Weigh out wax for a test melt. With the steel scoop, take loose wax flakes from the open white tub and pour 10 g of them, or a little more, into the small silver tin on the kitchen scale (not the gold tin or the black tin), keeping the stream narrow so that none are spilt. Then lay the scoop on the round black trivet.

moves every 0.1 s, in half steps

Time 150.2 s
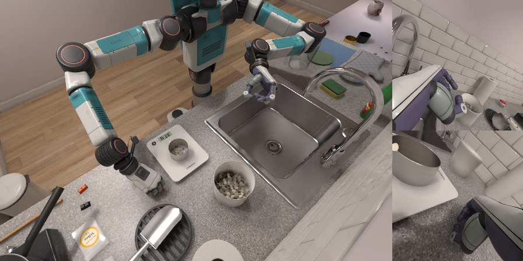C555 R459685317500600500590500456000t517537604i519558603m507536586r491531578l482532570e402603390 L545626363443537427426516566002t517468604i518437604m507464586r491469579l482468570e621628458

Rt501503498i501496498m500498496
Rt501503499i501497499m500498496r500499496l502499496
Rt499500502i499503502m500501503r500501503l500501502
Rt499499502i498505503m500502505r500501503l499501504
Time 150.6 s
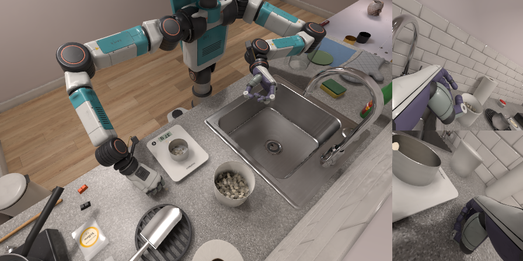C555 R459686317500600500590500456000t518539603i520554602m507534582r491530575l483531566e402603390 L545625363443537427426516566002t517468604i518437604m507464586r491469579l482468570e621628458

hold
Ri499504502
R500500500l500501502
hold
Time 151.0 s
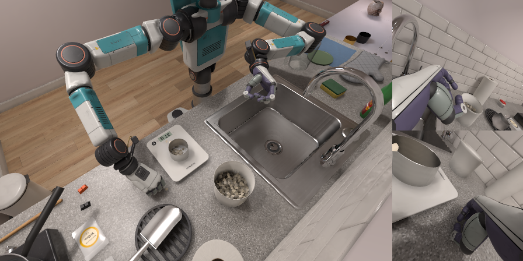C555 R459685317500600500590500456000t517538604i519559604m507536587r491531578l482532570e402603390 L545625363442537427426516566002t517468604i518437604m507464586r491469579l482468570e621628458

hold
Ri499501501
Ri499500501
hold
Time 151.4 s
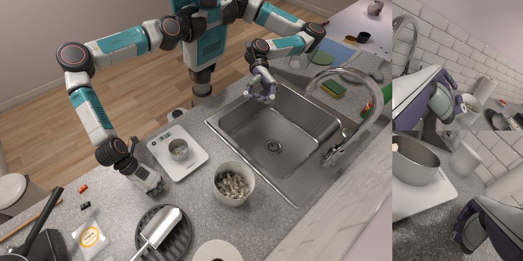C555 R459685317500600500590500456000t517538604i519559604m507536587r491532578l482533570e402603390 L545625363442537427426516566002t517468604i518437604m507464586r491469579l482468570e621628458

Ri500500501
hold
Ri500499500
hold
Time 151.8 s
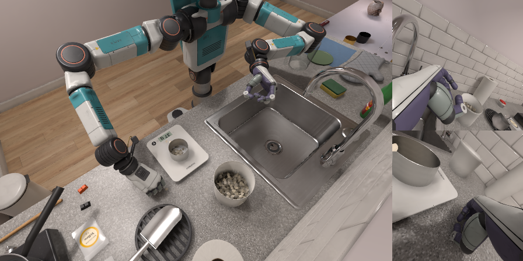C555 R459685317500600500590500456000t517538604i519558604m507536587r491532578l482533570e402603390 L545625363443537427426516566002t517468604i518437604m507464586r491469579l482468570e621628458

hold
hold
hold
hold
